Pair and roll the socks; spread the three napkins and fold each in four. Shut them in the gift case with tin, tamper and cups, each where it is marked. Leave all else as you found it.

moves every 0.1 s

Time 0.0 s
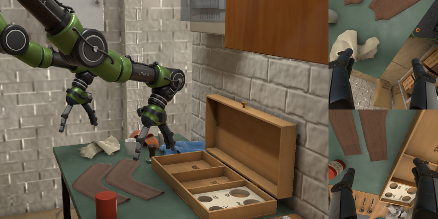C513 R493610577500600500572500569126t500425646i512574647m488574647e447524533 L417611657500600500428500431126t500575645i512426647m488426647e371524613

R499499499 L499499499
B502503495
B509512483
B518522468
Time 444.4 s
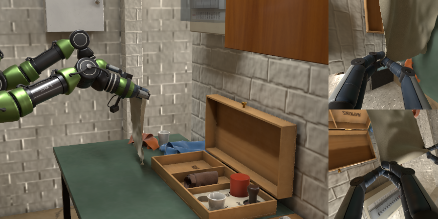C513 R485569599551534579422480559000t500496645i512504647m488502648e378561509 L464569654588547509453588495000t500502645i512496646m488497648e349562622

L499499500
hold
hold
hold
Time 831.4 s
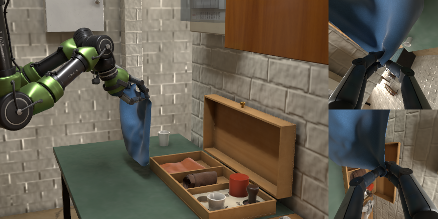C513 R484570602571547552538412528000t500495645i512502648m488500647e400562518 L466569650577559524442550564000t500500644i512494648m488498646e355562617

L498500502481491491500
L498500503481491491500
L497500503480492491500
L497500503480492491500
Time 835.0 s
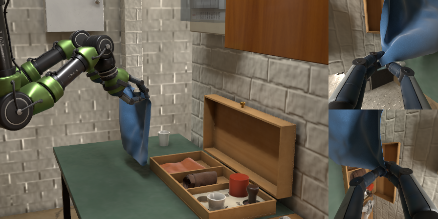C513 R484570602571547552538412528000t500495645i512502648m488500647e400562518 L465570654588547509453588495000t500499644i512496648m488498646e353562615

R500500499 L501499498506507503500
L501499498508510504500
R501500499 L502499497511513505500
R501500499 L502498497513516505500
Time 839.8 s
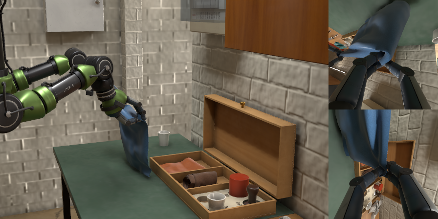C513 R481589598569553550543415531000t500495645i512502648m488500647e395562512 L461586649569568475521514597000t500499644i512497648m488497647e342561610

R480521491498499503500 L479521492506503499500
R480520491498499503500 L479521492506502499500
R480520491498498503500 L478521491506502499500
R480520492498498503500 L478521491506502499500
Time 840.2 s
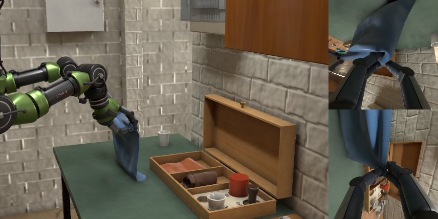C513 R474596596566556549545417533000t500495645i512502648m488500647e391562508 L454593646569569478524507597000t500499644i512497648m488497647e333559606

R479520492498498502500 L478521491507502499500
R479520492498498502500 L478520491507502499500
R480520491498498502500 L479520491507502499500
R480521491498498503500 L479521491507502500500
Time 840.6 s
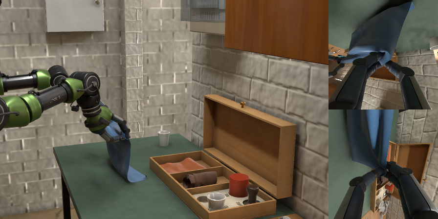C513 R467603593564559549547419536000t500495645i512502648m488500647e388561503 L447600644569570481526500596000t500499644i512497648m488497647e325555603

R481521492498498503500 L479522492507502500500
R481521492498498503500 L479522492506501500500
R481521492497498503500t500523486 L480521492506501500500
R481521492497497503500 L480522492507502500500
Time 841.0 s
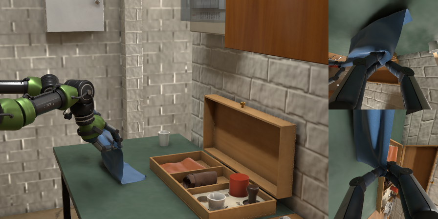C513 R461610591560563549549422539000t500495645i512502648m488500647e387561499 L441608641569571485528493596000t500499644i512497648m488497647e318553602

R481521492497497503500 L480522493507502500500
R482521492498497503500 L480523493507502500500
R482522492498498503500 L480522492507502500500
R482522491498498502500 L480522492507502500500
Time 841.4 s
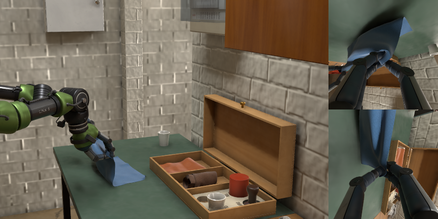C513 R454618589557566549550425543000t500495645i512502648m488500647e385560496 L434616638568572490530485594000t500499644i512497648m488497647e313550603

R482521491497497502500 L480522492506502500500
R481521491497497503500 L479522493506501500500
R481521492497497503500 L480522493506501501500
R481521491497497503500 L479522493506501501500
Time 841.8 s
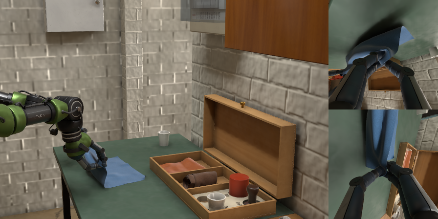C513 R448625586553569549551428547000t500495645i512502648m488500647e385559493 L427623636568573493532479592000t500499644i512497648m488497647e309548606

R481521491497497503500 L480522493506501501500
R481520491497497503500 L480522493505501501500
R481520491497497503500 L480521493505501501500
R480520491497497502500 L479521493505501500500
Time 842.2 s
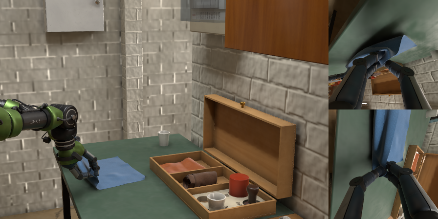C513 R441632584549572548552431551000t500495644i512502648m488500647e385559491 L421631633567574496534474590000t500499644i512497648m488497647e306547612

R479519490497497503500 L478519493505500500500
R478518490498498503500 L477518493504499500500
R479514491498499503500 L478515494
R481512492 L480512495503499501500
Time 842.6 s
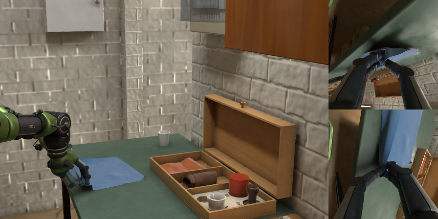C513 R434638581546575548552434554000t500495645i512502648m488500647e386558488 L413637630567574498534471589000t500499644i512497648m488497647e305546627

R485508493498500502500 L484508496
R489506494 L488506497
R494504495 L493504499502499500500
hold
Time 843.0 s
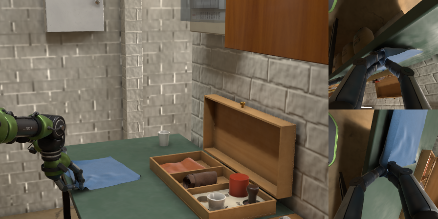C513 R430641579545576546553435554000t500495645i512502648m488500647e387558487 L409639628567574500534469589000t500499644i512497648m488497647e310545643

R499501497
L498500502501499501500
hold
hold
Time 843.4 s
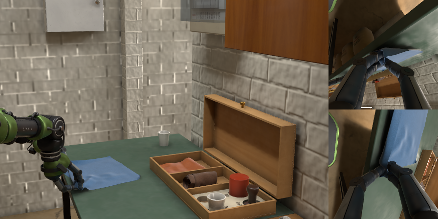C513 R430641579545576547554435554000t500495645i512502648m488500647e387558486 L409639628567574500534469589000t500499644i512497648m488497647e311545645

hold
hold
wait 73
R500499498t500521488i500481489m500483490 L499500500t500482489i500519489m500517491
R500498499t500511494i500492494m500494495 L500500499t500494495i500509494m500507495
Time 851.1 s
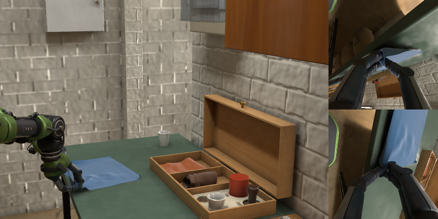C513 R429641579545576547554435554000t500495645i512503648m488500647e387558486 L409639628567574500534469589000t500499644i512497648m488496647e311545645

R500497499t500496499i500508499m500509499 L500499499t500510501i500493499m500493499
R500497499t500488501i500512500m500512500 Lt500519502i500488499m500487500
R500497499t500486502i500512499m500515501 L499498500t500520503i500486499m500486501
Rt500488502i500509499m500513501 L499498500500499500500t500518502i500488499m500487501
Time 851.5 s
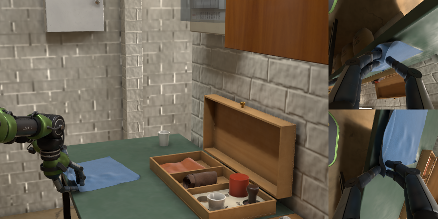C513 R429640579545577546554436555012t500485645i512514647m488513646e387558486 L409639628567574501534469589014t500516645i512486646m488485646e312545647

R498498498t500496500i500504499m500506500 L497498501500498501500t500506500i500495500m500495500
R496499495i500501500 L494499501500496501500t500500501m500499500
R493499490t500501500m500499500 L490500502500493503500t500497500i500501501m500502500
R490500488i500499500 L487500503500491504500
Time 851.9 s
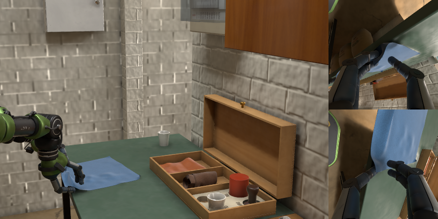C513 R428639577545577546554436555017t500482645i512517647m488517646e386557484 L406639629566575504529469591019t500519646i512482647m488482646e316545653

R490500486499501501500 L484499506499489505500
R490499486498502502500 L483499507499488505500
R492498487497504503500 L483498508499486505500
R492497489497504503500 L484497508498484506500
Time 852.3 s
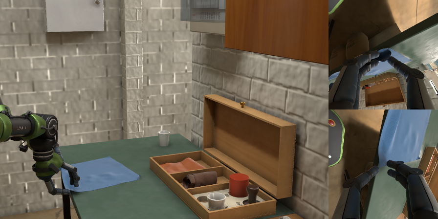C513 R425639572544579543557438555016t500483646i512516647m488516647e386556481 L401638632560579512518472594018t500518646i512483647m488483646e325544661

R495494492496506504500 L488494508496482506500
R497491495496508505500 L492492508495481506500
R499487498496509505500 L496488507493480505500
R499485499496509505500 L498485506493480505500
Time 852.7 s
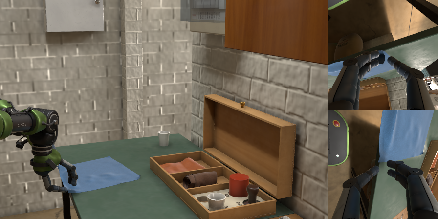C513 R424636571543583536564444552016t500483646i512516647m488516647e386556481 L398636635551584519497479598018t500518645i512483647m488483646e317545655

R499485500496508505500 L500485504494483504500
R500488499497506504500 L500488502495487503500
R501492500498504502500 L500493501
hold
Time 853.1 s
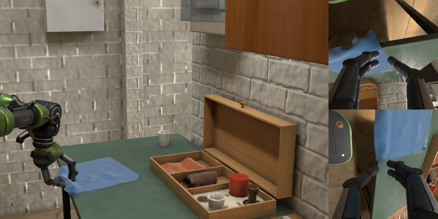C513 R423632570542586530570448549016t500483646i512516647m488516647e386556483 L397632635545587521484484597018t500518645i512483647m488483646e311545646

hold
hold
hold
hold
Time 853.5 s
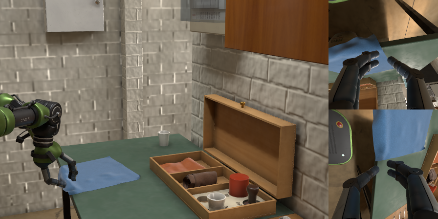C513 R424632571542586529570448549016t500483646i512516647m488516647e387557483 L397632636545587521484484597018t500518645i512483647m488483646e311545646

hold
L501500500
hold
L501500500
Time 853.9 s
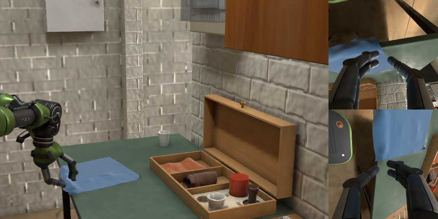C513 R424632571542586529570448549016t500483646i512516647m488516647e387557483 L398632636545587522484484597018t500518645i512483647m488483646e311545645

hold
hold
hold
hold
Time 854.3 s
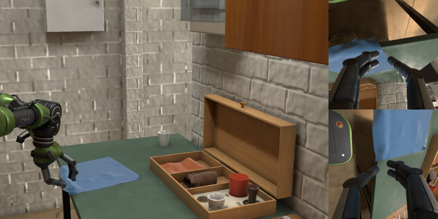C513 R424632571542586529570448549016t500483646i512516647m488516647e387557483 L398632636545587522484484597018t500518645i512483647m488483646e311545645

hold
hold
hold
hold
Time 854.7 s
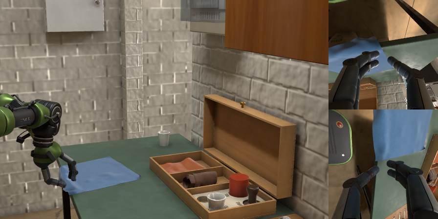C513 R424632571542586529570448549016t500483646i512516647m488516647e387557483 L398632636545587522484484597018t500518645i512483647m488483646e311545645

hold
R501500500
hold
Rt500499500i500501500m500501500 Lt500501500i500499500m500499500
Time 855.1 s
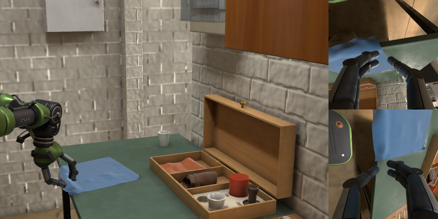C513 R424632571542586529570448549016t500483646i512516647m488516647e386557483 L398632636545587522484484597018t500518645i512483647m488483646e311545645

Rt500491500i500509500m500509500 L500499500500498500500t500509500i500491500m500491500
R500499500500501501500t500490500i500510500m500510500 L501498501499496499500
R501498501499503502500t500492500 L502496503497493498500
R501496502499505503500 L503495504495490498500
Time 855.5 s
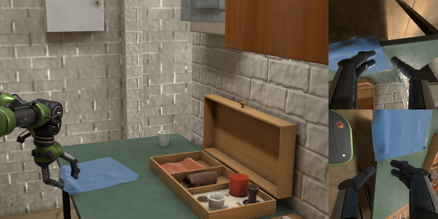C513 R424632571542586528572450548035t500473646i512525647m488525647e386557483 L398631636545586522479486597035t500527646i512475647m488475646e310545644

R501495503499506503500 L504493505493486497500
R502494504499507504500 L505492506492483496500
R502494504499508504500 L506491507491480495500
R502493505499509505500 L507491507491479495500
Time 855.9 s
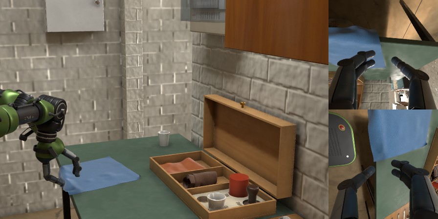C513 R424630572540588524578453542036t500473646i512526647m488526647e386558486 L400629638544587523459497591036t500527646i512474647m488474646e307546634

R502494506499510505500 L507491506490479495500
R501494506499510505500 L507492506490479495500
R501495506499510504500 L507493506490479495500
R501495506500509504500 L508494505490479495500
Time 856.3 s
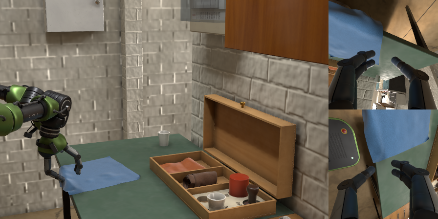C513 R425628574538591518585458533036t500473646i512526647m488526647e387559490 L402626641544587524438510578036t500527646i512474647m488474646e307548624

R501496506500509504500 L509495505490479494500
R501496507500509504500 L509496505490479494500
R501496507500510504500 L509497504490480495500
R501497507501510505500 L510498504490480495500
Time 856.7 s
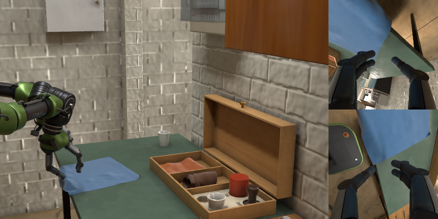C513 R425627576535593514590462523036t500473646i512526647m488526647e388560493 L405625642544587524423523559036t500527646i512474647m488474646e311550616

R501498507501510505500 L510499503490480495500
R500499507502510505500 L510499503490479495500
R500499507502510504500 L510499503489479495500
R499499507502510504500 L510499502489479496500
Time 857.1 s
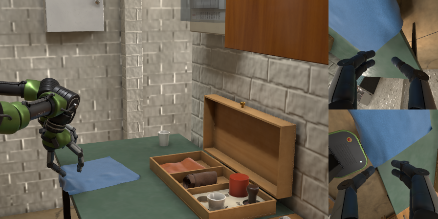C513 R425627579532594512594467512036t500473646i512526647m488526647e388560496 L409625643543587524413534535036t500527646i512474647m488474646e316553611

R499499507502510504500 L511500502489480496500
R499500508502510505500 L511500502489480496500
R500500509502511505500 L512500502489479497500
R499500510502511505500 L512499501489479497500
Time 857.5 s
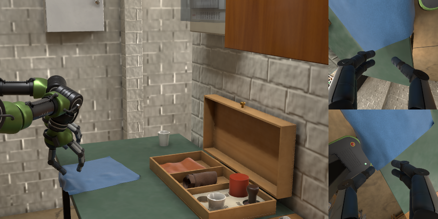C513 R425627582528596510596472499036t500473646i512526647m488526647e389561498 L413625644541588523409540509036t500527646i512474647m488474646e322555608

R499500509502511505500 L512499501489479497500
R498500509502511504500 L512499501490479497500
R498500510502512504500 L513500501490479498500
R498499511502512504500 L513499500490479498500
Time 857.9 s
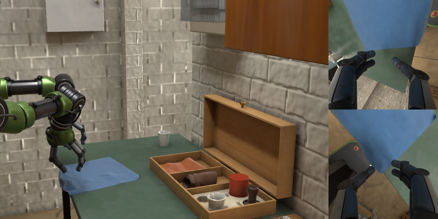C513 R424627585524597509596477486036t500473646i512526647m488526647e390561500 L417625644538590522411542481036t500527646i512474647m488474646e329557608

R498499509502509504500 L511499500492484498500
L506499500495490499500
hold
R499500500500501500500
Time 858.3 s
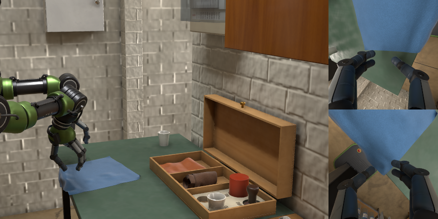C513 R424627587522597509596480479036t500473646i512526647m488526647e390561502 L419625645536591522415542468036t500527646i512474647m488474646e333559608

hold
hold
hold
R499500504501504501500 L505500500497493499500
R498500507501508503500 L510500500493486499500
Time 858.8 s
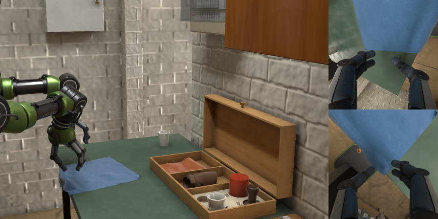C513 R424627587522597508596480478036t500473646i512526647m488526647e391561502 L419625644536591522416542466036t500527646i512474647m488474646e334559608

R498500510501511504500 L514500500491481498500
R498500511501512504500 L516499500490479498500
R497499512501512504500 L516500500490479499500
R497500511501512504500 L518499499491478499500
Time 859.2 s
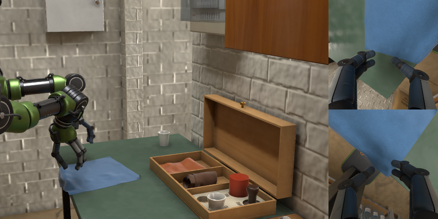C513 R423627591518598507593485465036t500473646i512526647m488526647e392562504 L425625645533592520427538443036t500527646i512474647m488474646e340560610

R497500511501512504500 L519500497491478499500
R497500510501511504500 L521500496491478500500
R497499510501511504500 L522500495490479500500
R497500510501511504500 L523500494490479500500
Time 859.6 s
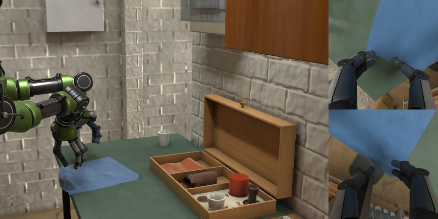C513 R423627595515599505588490453036t500473646i512526647m488526647e393562506 L431625643528594518444531423036t500527646i512474647m488474646e347562612

R497500510501510503500 L524500493490478500500
R497500509501510503500 L525501492491478501500
R497500508501509503500 L525501492491478502500
R497500508500510503500 L525501491491478502500
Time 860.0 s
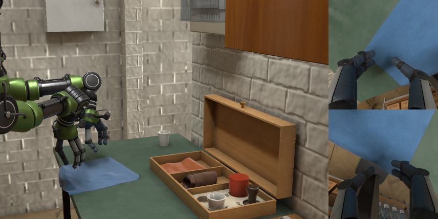C513 R422627598511599504582493443036t500473646i512526647m488526647e394562507 L440626641523596514466522408036t500527646i512474647m488474646e354562616

R497501508500509503500 L524501491491478502500
R497501509500509503500 L523501492492478502500
R497502508500509503500 L522502493493478502500
R497502508500510502500 L520502493493478503500
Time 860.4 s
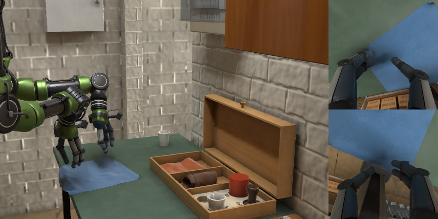C513 R421628601508600503575496434036t500473646i512526647m488526647e395562509 L448627638517598510491512401036t500527646i512474647m488474646e360562618

R497503508499510502500 L518503493494478503500
R497503509499510502500 L516504493494478503500
R497504509499510502500 L515505494495478503500
R497504509499509502500 L514506495495477504500
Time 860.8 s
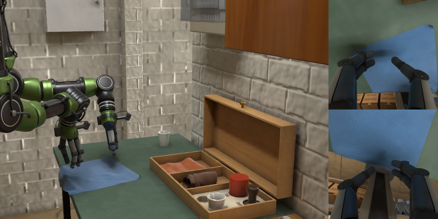C513 R420629604506600501567497426036t500473646i512526647m488526647e395562511 L454628636510599507516505402036t500527646i512474647m488474646e365562620

R497505509499509503500 L514508495495477504500
R497506508499509503500 L513509495495478505500
R497505508499509502500 L511510496496480505500
R497505506499508501500 L509509497498483504500
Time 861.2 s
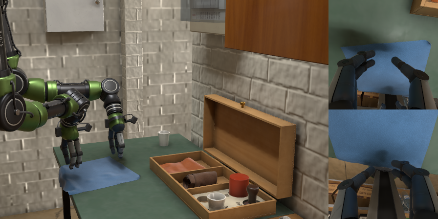C513 R419631607503600499559497419036t500473646i512526647m488526647e397562514 L459631635503600503541502409036t500527646i512474647m488474646e369561621

R498503505499506501500 L506507497499487503500
R498503503500504501500 L503505497499490502500
hold
R499500500500501500500 L500501499
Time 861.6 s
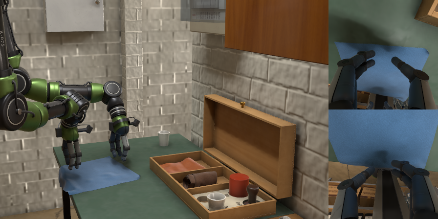C513 R419632609501600498554498416036t500473646i512526647m488526647e397562515 L460634634499600502553502415036t500527646i512474647m488474646e371561621

R499499500 L500500499500499500500
hold
hold
L499499500
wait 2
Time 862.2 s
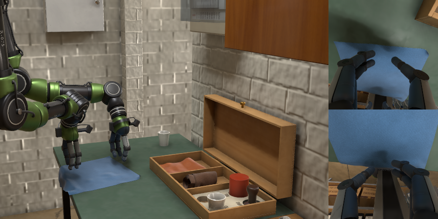C513 R419632609501600498554497416036t500473646i512526647m488526647e397562515 L460634634499600502554502416036t500527646i512474647m488474646e371561621

L498499500
R499499499
hold
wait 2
L499505499
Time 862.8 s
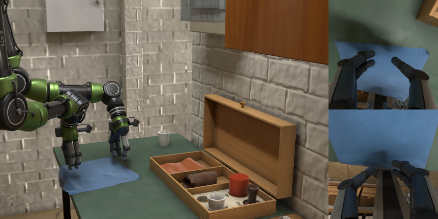C513 R419632609501600498554497416036t500473646i512526647m488526647e397562515 L460634634499600502554502416036t500527646i512474647m488474646e371561621

L499510499
L499515499
L499517499
L499516500
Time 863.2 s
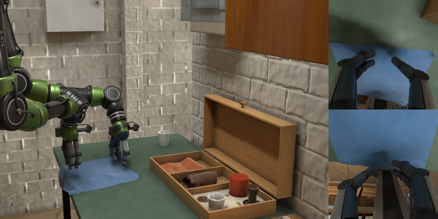C513 R419632609501600498554497416036t500473646i512526647m488526647e397562515 L460639634499600502554502416036t500527646i512474647m488474646e371561622

L499514500
L499511500
L499508499
hold
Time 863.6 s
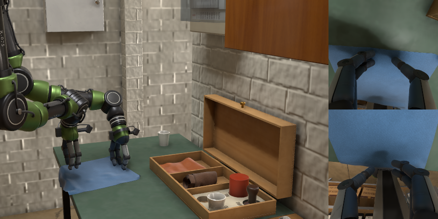C513 R419632609501600498554497416036t500473646i512526647m488526647e397562515 L460642634499600502554502416036t500527645i512474647m488474646e373561622

hold
hold
Lt500496500i500505500m500504500
Lt500495500
Li500505500m500505500
